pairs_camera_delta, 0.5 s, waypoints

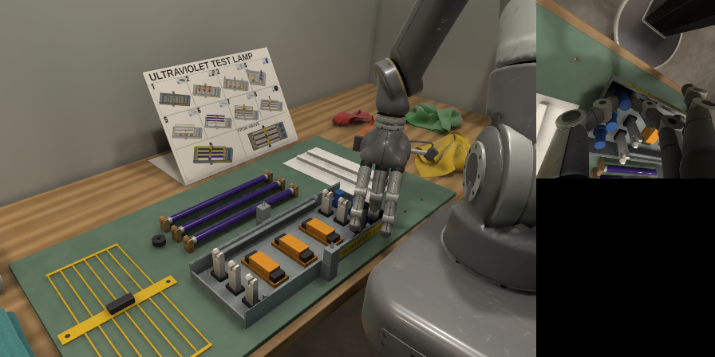R 230 65 910, -8 94 32, -31 28 -91, 14, tips 0 -22 174, 30 99 175, 0 16 177, -30 99 175. Base. Camera 565, 1 -86 -50

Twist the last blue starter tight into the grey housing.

position x=+1 y=+0 z=+3 rotation rx=-5.1 ry=+20.3 rz=+15.3 grip=-14 thumb thumb_x=+0 thumb_y=+26 thumb_z=-12 index index_x=+0 index_y=-4 index_z=+1 middle middle_x=+0 middle_y=-43 middle_z=-26 ring ring_x=+0 ring_y=-4 ring_z=+2 | base forward=+0 left=+0 turn_left=+0.0
